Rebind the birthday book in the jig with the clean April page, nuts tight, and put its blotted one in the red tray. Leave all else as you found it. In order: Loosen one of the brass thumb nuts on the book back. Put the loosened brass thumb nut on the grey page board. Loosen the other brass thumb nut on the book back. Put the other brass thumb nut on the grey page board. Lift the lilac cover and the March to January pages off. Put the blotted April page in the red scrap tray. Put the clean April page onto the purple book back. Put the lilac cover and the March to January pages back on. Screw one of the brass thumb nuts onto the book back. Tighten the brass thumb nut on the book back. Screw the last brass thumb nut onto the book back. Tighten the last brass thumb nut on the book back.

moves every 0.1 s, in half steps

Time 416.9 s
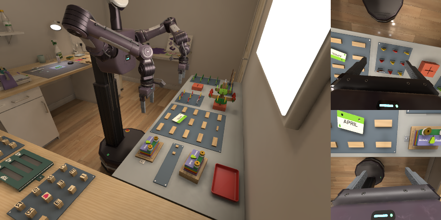C532 R479617445500600500471500404110e414511428 L534609532500600500529500596110e509523601

R499498502 L499498502
R499496502 L499496502
R499488502e506490500 L499488502e501492496
R499476502e506478500 L499478502e501480496
R497468503e507466502 L497468503e501470496
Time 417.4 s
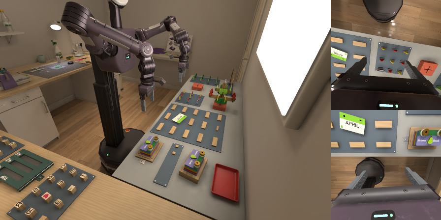C532 R479613445500600500471500404110e414509428 L534606532500600500529500596110e509520601

R497460503e507462502 L497460503e501464496
R499450502e504458501 L499452502e499460496
R499446502e503456503 L499448502e499458496
R498454501e505458503 L499454502e499460496
R496462501e509462501 L499462502e501464496
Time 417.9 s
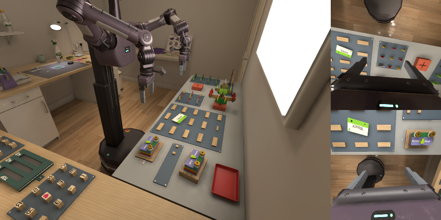C532 R479602445500600500471500404110e413498429 L534594532500600500529500596110e509509601

R499462502e508462500 L499464502e501464496
R499460502e507460502 L497460503e501464496
R497460503e507460502 L497460503e501464498
R497462503e508460500 L499462502e501464496
R499458502e508460500 L499462502e501462496
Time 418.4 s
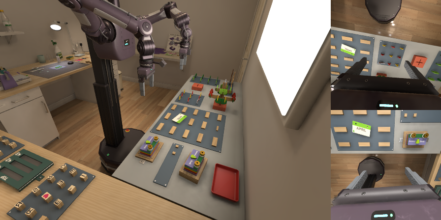C532 R479590445500600500471500404110e414487429 L534583532500600500529500596110e509498601

R499456502e507458502 L499458502e501460496
R499458502e507460502 L497460503e501462496
R497462503e509462501 L497462503e501464498
R497460503e508460500 L499460504e501464498
R497456503e507458502 L499456504e501460496
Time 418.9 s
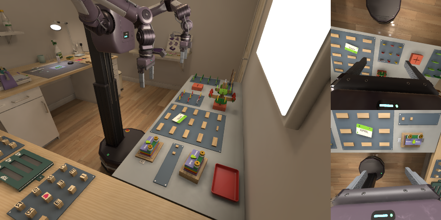C532 R479579445500600500471500404110e414476428 L534571532500600500529500596110e509487601

R499460502e509460501 L497460503e501462496
R499460502e509460501 L497460503e501462496
R499458502e507460502 L499460502e501462496
R499458502e507460502 L499460502e501464496
R497460503e507462502 L497462503e501464496
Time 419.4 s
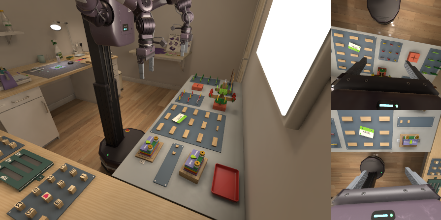C532 R479568445500600500471500404110e414465429 L534561532500600500529500596110e509476601

R497462503e508462500 L499462502e501464496
R497466503e510462499 L499466502e503466495
R499472502e515464500 L497472503e505468494
R499482502e513476500 L497482505e503480495
R499490502
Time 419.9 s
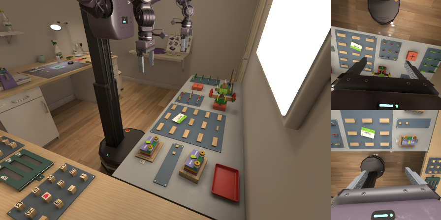C532 R479561445500600500471500404110e414456428 L533554532500600500529500596110e509467601

hold
L499496502
hold
hold
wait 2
R499498502 L498500501500504500500
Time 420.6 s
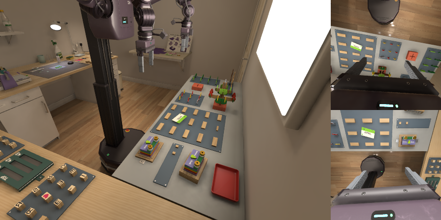C532 R479561445500600500471500404110e414456428 L534554532500600500529500596110e509467601

L494502495498508499500
L493506492498512499500
L493506490498516499500e506514494
L492508488495520497500e508520493
L491510484495524497500e506518494
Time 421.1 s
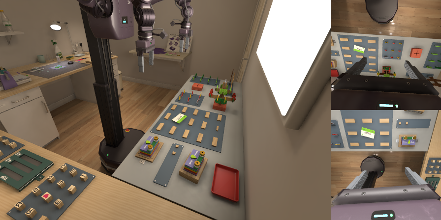C532 R479561444500600500471500404110e414456428 L532555529501600498541502591110e510469600

L490510480495528497500e507520489
L487512477495532497500e507522489
L485512473494534495500e508528491
L485514471492538494500e509532489
L484512467491542492500e508530493
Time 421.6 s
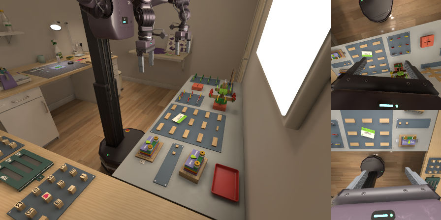C532 R479561444500600500471500404110e414456428 L529559521503600492568504574110e512476598

L481512466491542492500e508532491
L480512462489544493500e508538491
L481512460489548491500e507540489
L481510460488550487500e506540492
L479508458487550485500e505546490
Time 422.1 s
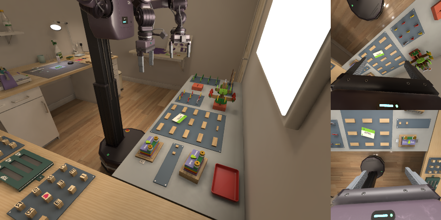C532 R479561445500600500471500404110e414456428 L525563510506598480593502537110e514486597

L478504456489550485500e505548488
L478502456488552483500e503550489
Re507504502 L481502458485552479500e500552494
L483498459485552477500e498554494
L487492458486550475500e497556497
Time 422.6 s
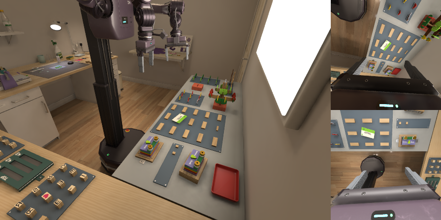C532 R479561444500600500471500404110e414456428 L520564497510593465598486488110e515499595

L488492460487550472500e494556495
L491490465489548470500e492556494
L496488468488546468500e489558497
L499488471490544467500e487558498
L503488476491540465500e484556496
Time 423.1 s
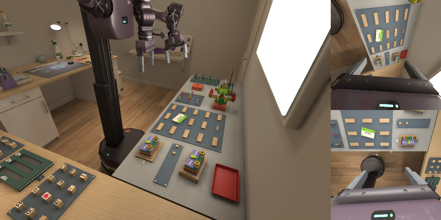C532 R479561444500600500471500404110e414456428 L519561487516585450576457451110e512515594

L507488483495538462500e480560498
L511490488497536463500e477562499
L512494492500534465500e475560499
L514498498502532464500e472558498
L515502502505530463500e468558499
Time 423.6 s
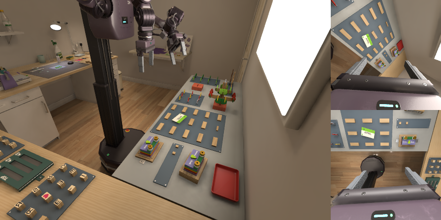C532 R479561445500600500471500404110e414456428 L522560483525577442537437432110e506531594

L514506506508530464500e466556498
L514512510511528467500e464554498
L513518515513528469500e460552498
L512522519514528471500e458550498
L511528524517526472500e456550499
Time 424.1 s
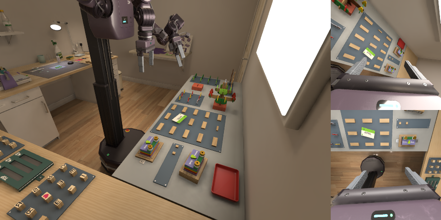C532 R479561444500600500471500404110e414456428 L527564485532575442497440420110e495546594

L511534528519524473500e453546498
L508538533522526477500e451542498
L507542538523526478500e451538498
L504546541524524482500e450536501
L501550546526524484500e450532501
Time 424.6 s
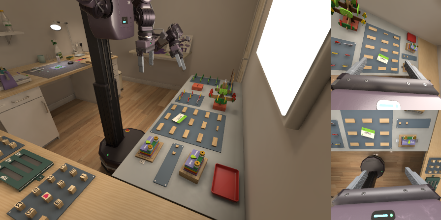C532 R479561445500600500471500404110e414456428 L529574493535578449468458415110e481558593

L498552549527526485500e450528501
L497554553528526489500e449528499
L492556555527526492500e452524500
L488558556527526494500e453520504
L485556559526526496500e453518502
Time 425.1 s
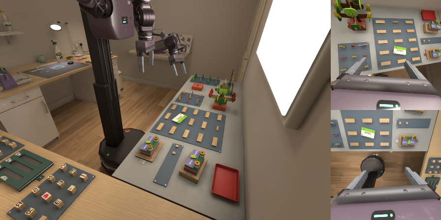C532 R479561445500600500471500404110e414456428 L528591508532587463442487419110e466566594

L481556560527526498500e454514501
L479556561525526501500e456512501
L474554560524526503500e458510500
L472552559523526506500e460508500
L469548557521524506500e463506501
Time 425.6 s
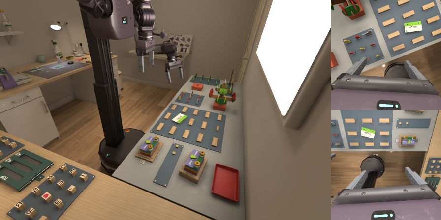C532 R479561445500600500471500404110e415456428 L522607524522595478424503435110e453570595

L467546556519524507500e465506502
L466542552519524507500e466504500
L467538550517522509500e468502499
L468534547516520510500e470500499
L469530543513518509500e475500501
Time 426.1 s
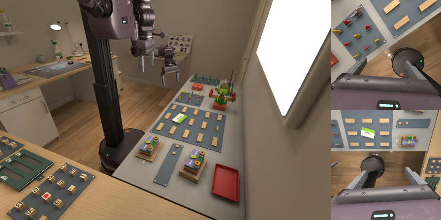C532 R479561445500600500471500404110e415456428 L513619538511599491411505454110e443571596

L471526540511516509500e477502501
L471524536509514508500
L474520531507512508500
L479516527506512506500
L482512522506510505500
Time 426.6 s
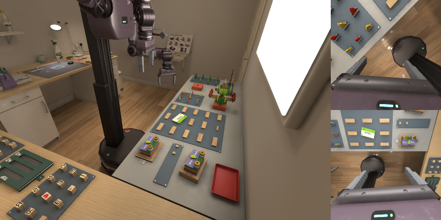C532 R479561445500600500471500404110e415456428 L506625547503600498406502467110e437571596

L485510519504506505500
L490506514503504503500
L494502508
hold
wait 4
L497498505
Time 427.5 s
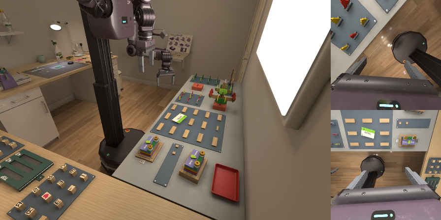C532 R479561445500600500471500404110e415456428 L504627549500600500404500470110e435571596

hold
hold
hold
B501498499
B503494498
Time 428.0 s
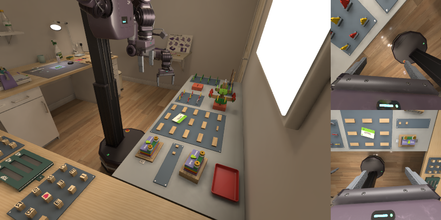C532 R479561444500600500471500404110e415456428 L504627549500600500404500471110e435571596

B505487496
B508480493
B511473491
B513467489
B515462487
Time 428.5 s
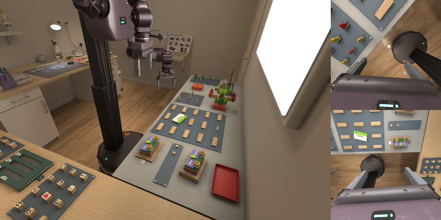C532 R477561427500600500468500405110e412456415 L505627531500600500404500474110e438571582

B517458485
B519453483
B520449482
B522445481
B522443481
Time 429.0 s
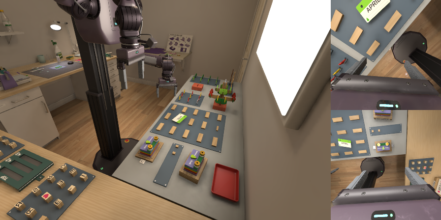C532 R470561393500600500461500408110e405456386 L506627495500600500402500480110e442571551

B523442480
B523442480
B523441480
B523442480
B522444480
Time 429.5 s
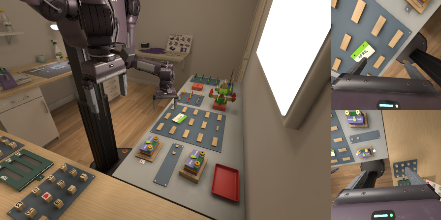C532 R461561357500600500455500411110e395456352 L503627456500600500401500487110e444571514

B521446481
B520449483
B519454484
B517458485
B515463487
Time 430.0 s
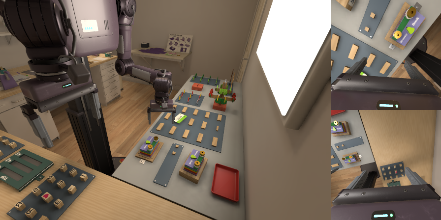C532 R449561322500600500449500414110e384456324 L498627418500600500400500494110e443571482

B513469489
B510475491
B507481494
B505488496
B502495498
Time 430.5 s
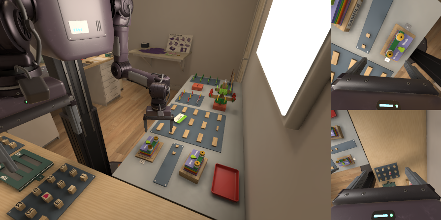C532 R444561309500600500447500415110e378456311 L496626404501600500400501497110e442571467

hold
hold
hold
hold
hold
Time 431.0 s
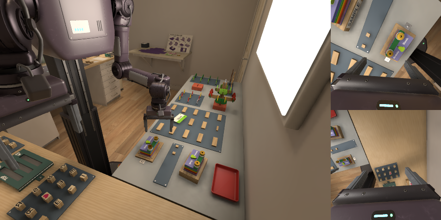C532 R444561310500600500447500415110e378456311 L496627404500600500400500497110e442571467

L498500501500500500460
L499500504500500500460
L499498504500500500460
R500496506
hold
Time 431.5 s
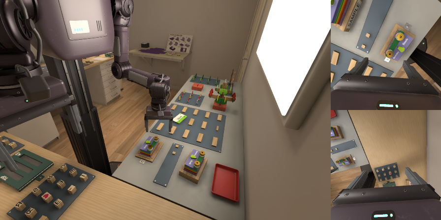C532 R444561309500600500447500415110e378456311 L496626404500600500400500497101e442571467

L501500502500500500460
L501500502500500500460
L499498502500500500461
hold
hold
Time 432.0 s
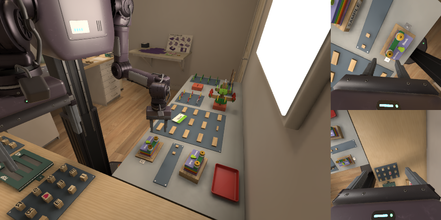C532 R444561309500600500447500415110e378456311 L496626404500600501400500497053e442571467

hold
hold
hold
hold
L492514494498502501500
L485528486
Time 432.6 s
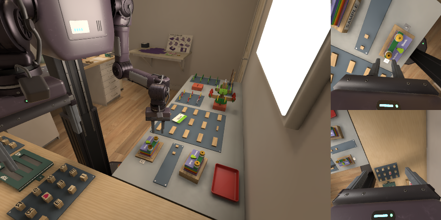C532 R444561309500600500447500415110e378456311 L494629403500600500400500498033e443571468

L486532488e551500516
L489530491e555498515
L494528495498502501500e549498516
L498526501e540498515
L499514504
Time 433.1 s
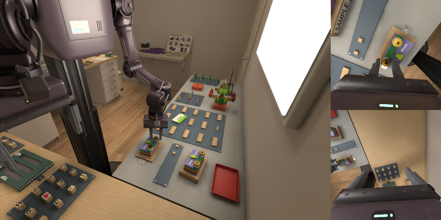C532 R444561309500600500447500415110e378456311 L493637401500600500400500499033e456570473

hold
hold
hold
L499500502500500500480
hold
hold
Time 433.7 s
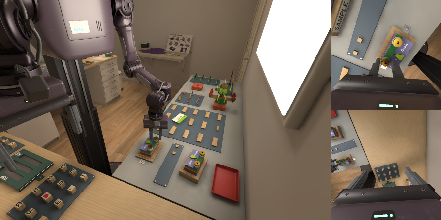C532 R444561309500600500447500415110e378456311 L493637401500600500400500499033e456570473

hold
hold
hold
hold
hold
L499498502500450500500
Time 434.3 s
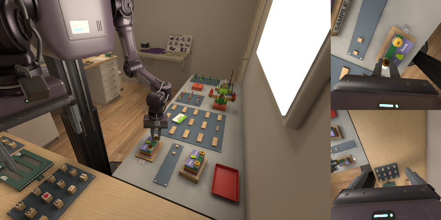C532 R444561309500600500447500415110e378456311 L493637401500600500400500499020e456570473

L499498502500400500500
L501498502500384500500
L501498502500384500500
L499498502499382498500
L499498502499382498500
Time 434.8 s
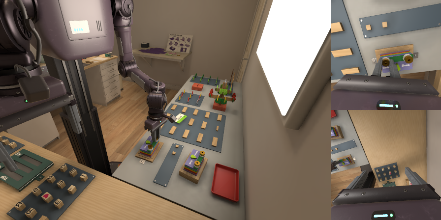C532 R444561309500600500447500415110e378456311 L493637401500600500451500413020e448571475

L501498502498384501500
L501498502500384500500
L499498502500384500500
L499498502500384500500
L499498502500384500500
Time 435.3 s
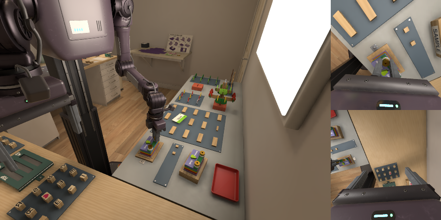C532 R444561309500600500447500415110e378456311 L493637401500600500558500418020e444570476

L499498502499384498500
L501498502499384498500
L501500502498384501500
L499500502498384501500
L499498502500382500500e499502475
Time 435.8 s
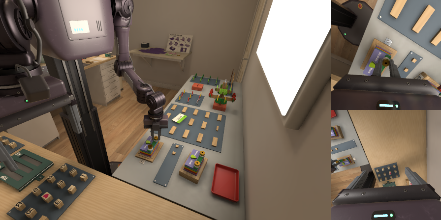C532 R444561309500600500447500415110e378456311 L493637401500600500599500516020e442570475

L499498502500382500500
L499500502500384500500
L499500502500384500500
L499498502500384500500
L499498502498384501500
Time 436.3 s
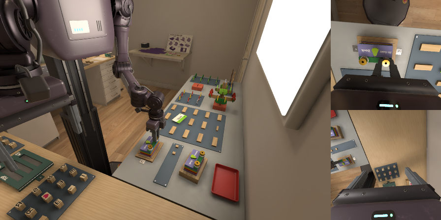C532 R444561309500600500447500415110e378456311 L493637401500600500528500596020e442571467

L499500502498384501500
L499500502500384500500e494496466
L499498502500382500500e499498482
L499498502500384500500e499500490
L499500502500384500500e501500496
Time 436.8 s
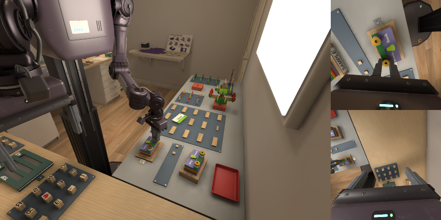C532 R444561309500600500447500415110e378456311 L493637401500600500426500567020e440570460

L499498502498382501500e500500500
L499498502500390500510e499500496
L501498502500432500500
hold
hold
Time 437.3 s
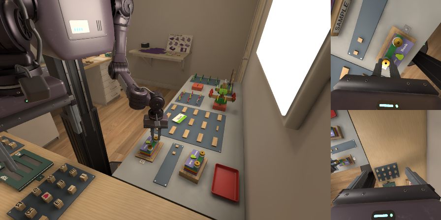C532 R444561309500600500447500415110e378456311 L493636401500600500400500498020e439570460

hold
L499500504
L499500504500508500500
L499500502500550500500
L501498502500594500500
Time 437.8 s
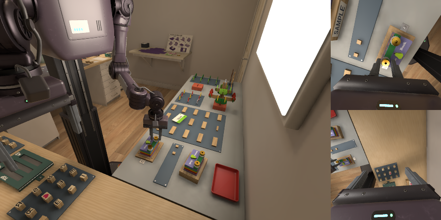C532 R444561309500600500447500415110e378456311 L493637401500600500401500515030e440570462

L499498504500614500500
L499500504498616501500
L499500502498616501500
L498498501500616500500
L501498502500616500500
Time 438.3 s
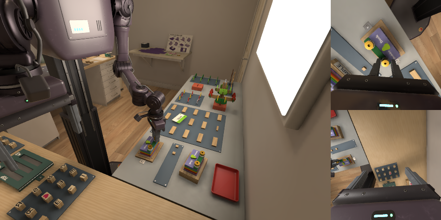C532 R444561309500600500447500415110e378456311 L493637401500600500469500595030e442570471

L501498502500616500500
L499498502498616501500
L499500502498616501500
L501500502500616500500
L501498502500616500500
